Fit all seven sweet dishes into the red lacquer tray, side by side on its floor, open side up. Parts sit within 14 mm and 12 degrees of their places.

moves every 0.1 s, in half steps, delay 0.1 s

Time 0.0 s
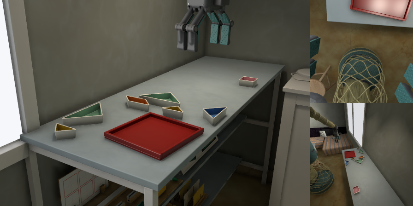C520 R530534437501600499570500572112e630412458

hold
B502500506
B507500520
B512500538
R494502498 B517501552
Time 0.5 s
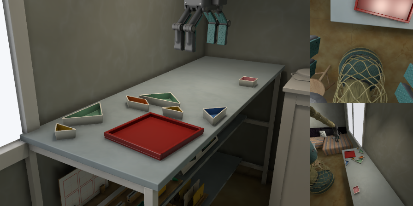C520 R528534435500600499568500574112e627412458

B520501560
B520501559
B517501552
B512501538
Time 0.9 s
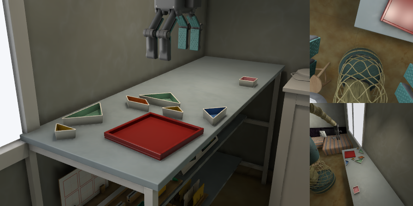C520 R510534414501600500553500585112e606412457

B506500518
R504498500
R504498504
hold
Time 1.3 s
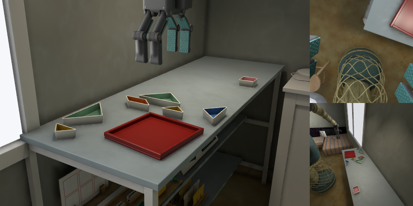C520 R507534409501600500549500587112e598412455

hold
hold
hold
hold
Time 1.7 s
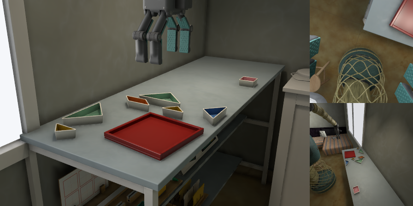C520 R507534409501600500549500587112e598412455

hold
R507508515500508500460
R518516533500516500460
R530526558500526502460
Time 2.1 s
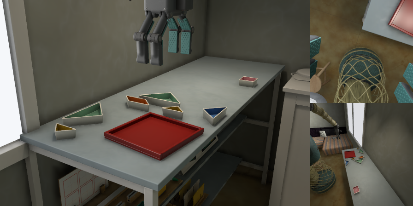C520 R507535410501600500551500586110e598412455

R541536577502536502460
R546540587502542502460e531486510
R544540585502542502463
R544542587500542502500
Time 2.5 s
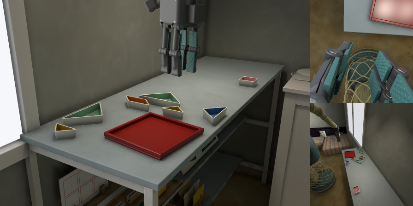C520 R516543428499600500573501568025e605409457

R544542587500540502500
R546540587502540500500
R546540587502542500500e514496503
R544542587502542502500e510498507
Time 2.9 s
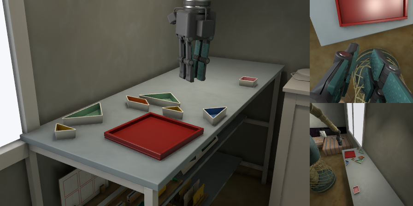C520 R526552447498600501590501543020e609407459

R544542587502542502500e506500506
R544540587502540502500
R544540585502540502500
R542542587502542502500
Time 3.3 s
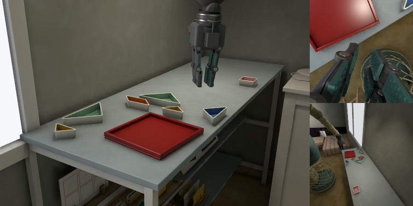C520 R536561466497600501599503513020e611408461

R542542587500542502500
R542544585500540502500
R542546581502538502500e484516531
R541548579502538502500e482518535
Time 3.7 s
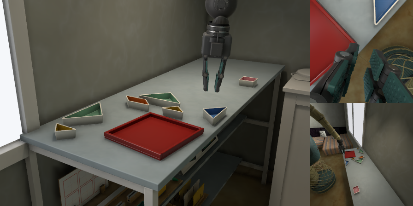C520 R545571484496600502598505482020e609410466

R539550577500536504500e477522537
R537554573500534502500e473528538
R533558567500532502500
R524560552502524502500
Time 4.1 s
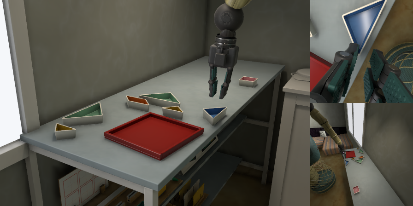C520 R554582500494600503590506457020e606415476

R517556537502518500500
R509542519
R504528506
R500514500
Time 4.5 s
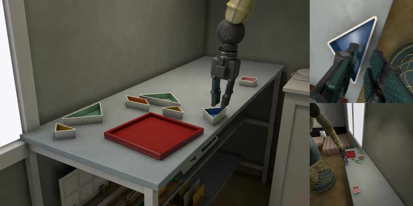C520 R557593507494600504585507447020e599422483

R500504498
R500498498500502502500
hold
R500500500500500500500
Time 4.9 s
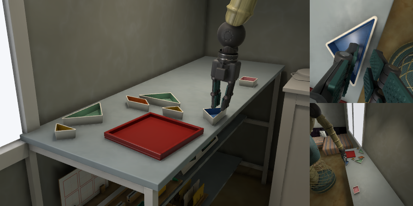C520 R557594507494600504584507447020e597423484

hold
R500510500
R504522502
R504530502
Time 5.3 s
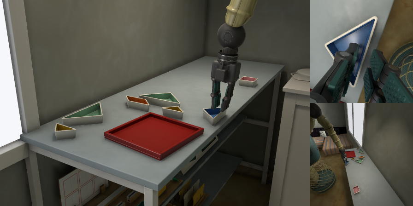C520 R557594507494600504584507447020e597424484

R502532502
R500526500
R500516500500498500500
R500508498
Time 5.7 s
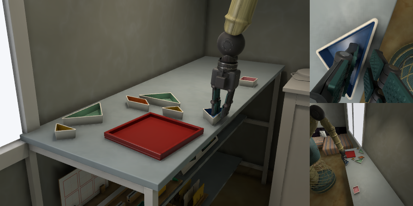C520 R558601508494600504585507447020e592428487

R500502498500500500500
hold
R500498500500500500480
hold
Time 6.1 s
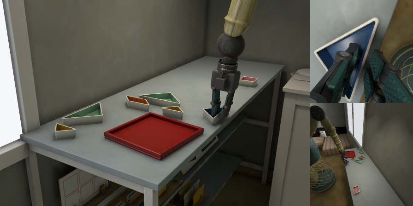C520 R558602508494600504585507448019e591429487

hold
hold
hold
hold
R500478498
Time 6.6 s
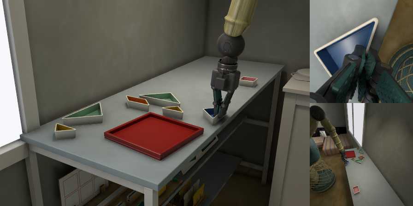C520 R558602508494600504585507448003e592429487

R498454498
R488432493500498500500
R471426484500492500500e542456467
R440446472500484498500e514476469
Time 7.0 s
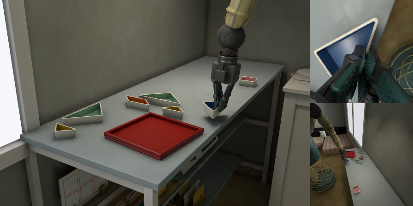C520 R557593507494600504585507448003e597423484

R412476462500478498500e480502475
R397494455500476500500e457516479
R395500453500474502500e455520485
R399498453500474502500e457524489
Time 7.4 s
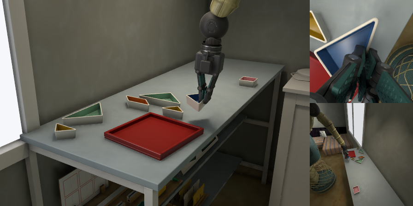C520 R540586500495600503592506461003e595421477

R399500453500474502500
R397500455500474502500
R395500453500474500500
R397498453500474500500
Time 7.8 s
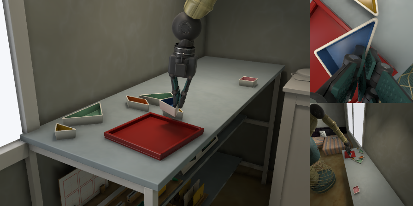C520 R518586490494600502598506480003e585427474

R397498453500474502500e458538499
R399500453498474502500e458540503
R403506457498476502500e454542499
R422522464500480502500e454544497
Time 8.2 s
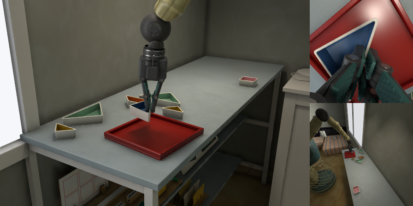C520 R496586480494600500600506499003e575435472

R448540474500486502500
R475540488
R492532499
hold
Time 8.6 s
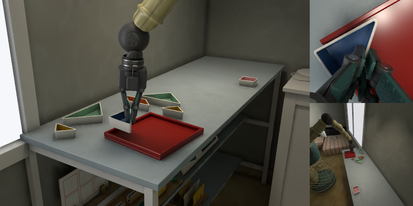C520 R483593474494600499599506510003e566444472

R502504500
hold
hold
R502500500500500502500
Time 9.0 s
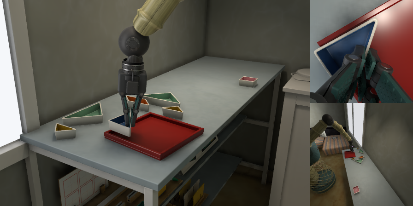C520 R483595474493600499599507510003e565445472

R504502500
R506502500500498502500
R504504500
R502510500
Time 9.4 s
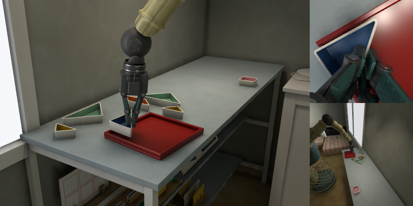C520 R484596474492600499599508510003e565445472

R500514498
R498516500
R496514500
R496512500
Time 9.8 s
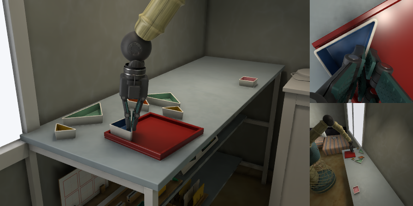C520 R484599474492600499599508510003e564447472

R498512500
hold
hold
R502502500500500500510
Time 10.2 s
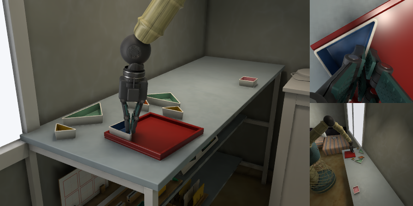C520 R483600474492600499599508510003e563448472

R502502500500500500508
hold
R500500498
R500496498
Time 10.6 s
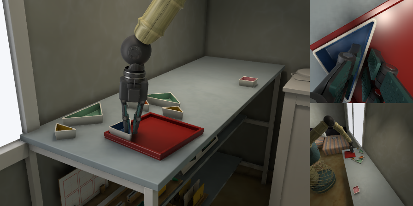C520 R483601475492600499599508510014e563448473

R500480498
R502462502500498500540
R513442513502492500540
R526432530502482498540e552460532
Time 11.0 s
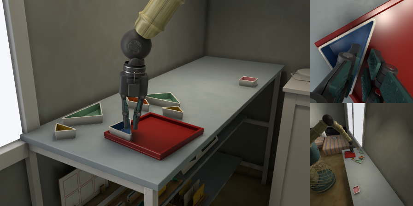C520 R484595475492600499599508512018e565446472

R542452553502468496534e558472562
R559480574502458496500e557486580
R568498583504452496500e558494586
R568500583504450494500
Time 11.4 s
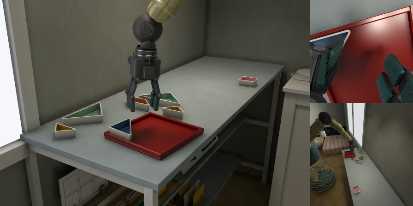C520 R494587487494600499593506536062e576439483

R568500581502450494500
R568500581502450494500
R568500581502450494500
R565502575502454494500e563512573
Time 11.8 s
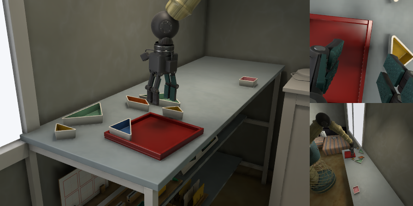C520 R509587505497600499573503568062e590440501

R554514562502462496500e548518560
R539526547502472496500e527522544
R520530525502484498500e506520523
R505524508
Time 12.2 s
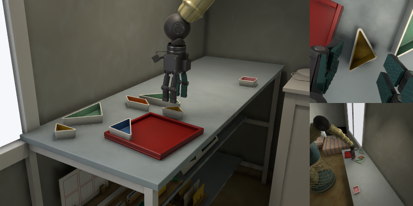C520 R519591517500600500553500585062e601443515

R502514500
hold
hold
hold
R498498498
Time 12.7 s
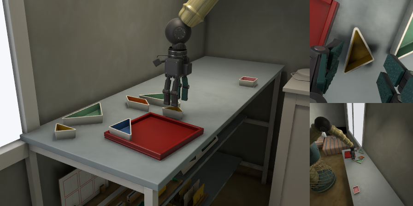C520 R520594518500600500552500585062e600445516

hold
R498496498
R498498498
hold
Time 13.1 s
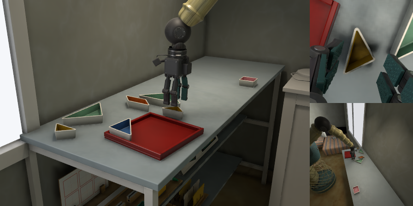C520 R519593517500600500552500585062e600445515

hold
hold
R498510500
R498524500500498498500
R498534500
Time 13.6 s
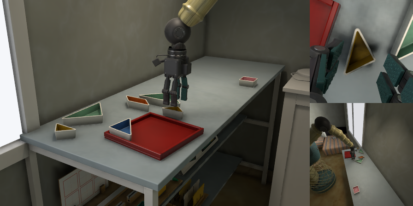C520 R519594517500600500552500585062e599445515

R498534498
R500526498
R500516498
R500508500
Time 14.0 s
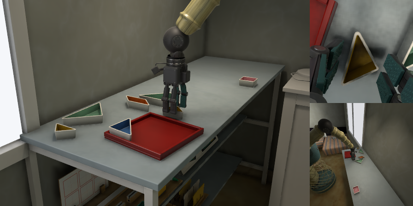C520 R519601517501600500551500586062e595449515

hold
hold
R500498498500500500473
hold
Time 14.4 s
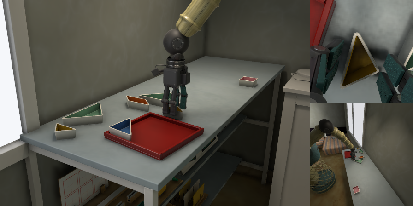C520 R519602517500600500551500586062e594450516

hold
R500500500
hold
hold
R500500500500500500492
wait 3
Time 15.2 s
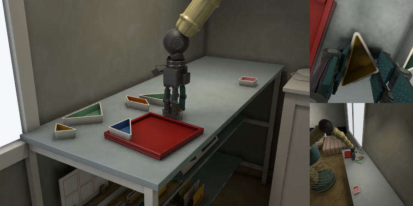C520 R519602517500600500551500586041e594450516

hold
R502502500
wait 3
R500484500
R500464498e524482504
R497440492
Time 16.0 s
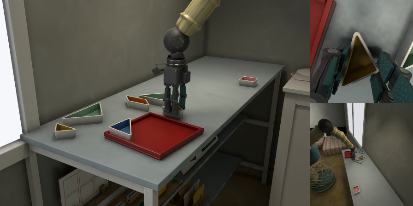C520 R519600517500600500551500586041e595449516

R491430479500502500500
R477444452500504500500
R467468428500506500500
R458488413500508500500e457486449
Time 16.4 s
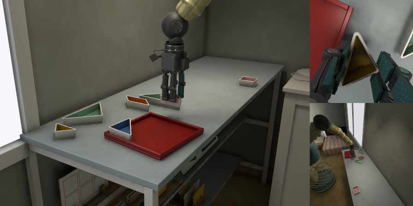C520 R516588510500600500553500585041e599442512

R456496407500508500500
R456500407498508500500
R456498407498508500500
R458498409500508500500e456498445
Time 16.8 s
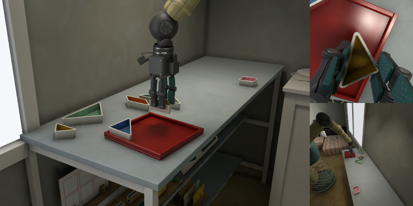C520 R507587491501600500558500581041e588439499

R460502413500508502500
R467508428498506502500
R474516446498504500500
R484520469
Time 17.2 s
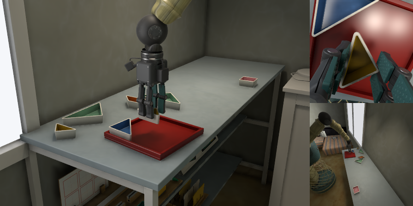C520 R499588474500600500562500578041e579440488

R493520485500502502500
hold
R502502500500500500500
hold
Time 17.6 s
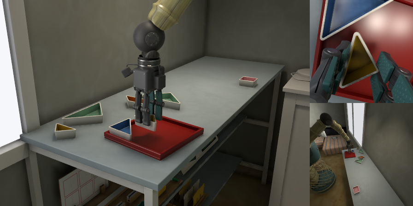C520 R497591471500600500563500577041e575441484

hold
hold
R500504498
R500508498
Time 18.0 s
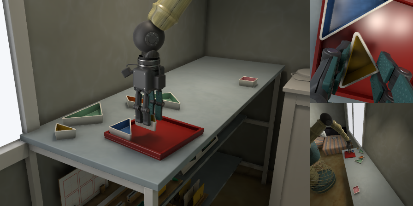C520 R497591471500600500563500578041e575442485

R500510500
R500510500
R500510500
R500510500
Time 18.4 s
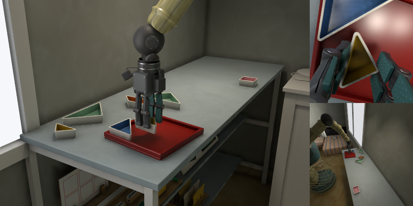C520 R497594471500600500563500578041e573443484

R498510500
R500510500
R500512500
R500512500
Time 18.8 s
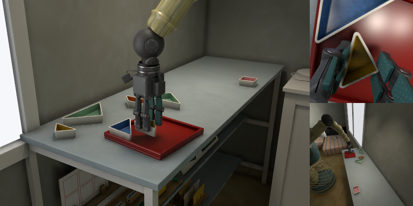C520 R497596471500600500563500578041e572444484

R500510500
R500510500
R500510498
R500512498
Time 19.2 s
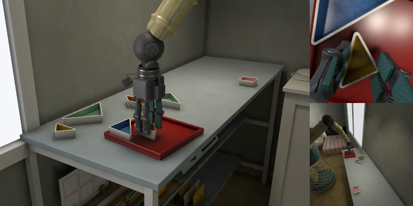C520 R497598471500600500563500578041e571445484

R500510500
R500510500
R500500500
hold
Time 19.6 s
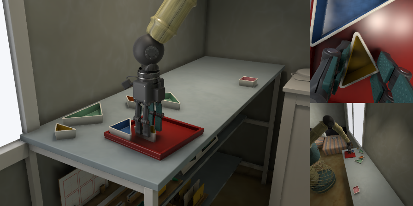C520 R497600471500600500563500577041e570447484

hold
hold
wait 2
R500500500500500500513
hold
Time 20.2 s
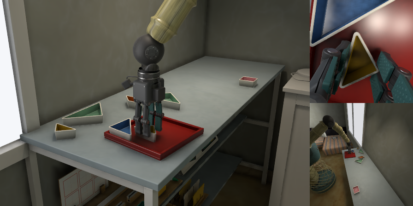C520 R497600471500600500563500578041e570446484

hold
hold
hold
R500486500
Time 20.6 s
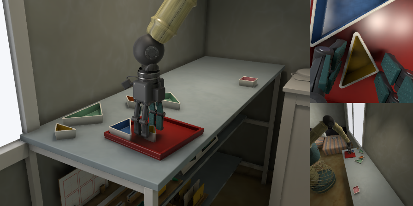C520 R497600471500600500563500578054e570447484

R500468500500500500508
R486448499
R468436500500498500500
R438450502
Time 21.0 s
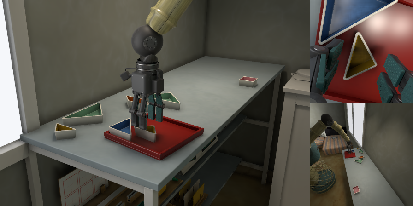C520 R495592471500600500563500578062e572443483

R412476502500496500500e472534504
R398496503500494500500e456554503
R395502505500494500500e450560498
R398500503500494500500e448562492
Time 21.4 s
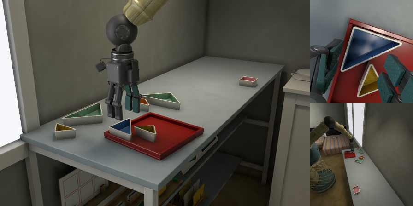C520 R479587472500600500561500579062e568449484

R396500501500494502500e449566488
R396502503502494502500e447570484
R396502503502494502500
R396500503500494502500
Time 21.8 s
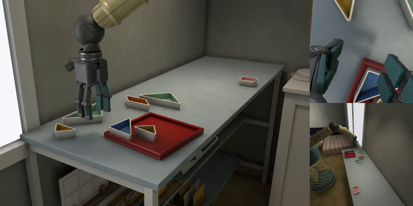C520 R454587473501600500557500582062e557463482

R400502503
R414512502502496502500
R434526499502496502500
R460530499
